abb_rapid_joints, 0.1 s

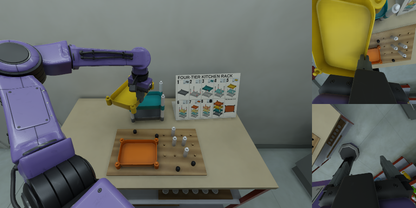R joints 165 -15 -52 100 52 -99 -23, 373 -454 475, 0 0 -100, 0 -100 0, 94. L joints 160 56 13 104 -37 -92 62, 465 415 291, -2 7 -100, 24 -97 -8, 2. Torso joints 833. Base. Head 38 44. Camera 116 51 734, 57 44 -69, 61 -79 0
T_ROB_R: MoveAbsJ [164.8,-15.4,-51.8,100.5,52.0,-99.2,-22.8], vmax, fine, tool0;
T_ROB_R: g_MoveTo 94.0;
T_ROB_L: MoveAbsJ [160.1,56.5,13.4,103.7,-37.2,-91.9,61.6], vmax, fine, tool0;
T_ROB_L: g_MoveTo 2.1;
Set_torso [833.5];
Set_base [0.0,0.0,0.0];
Set_head [37.6,43.6];

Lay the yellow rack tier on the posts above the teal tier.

T_ROB_L: MoveAbsJ [156.2,57.7,17.1,99.0,-38.1,-93.5,48.4], vmax, fine, tool0;
T_ROB_L: g_MoveTo 0.0;
Set_base [-0.1,0.0,0.0];
Set_head [37.5,43.6];
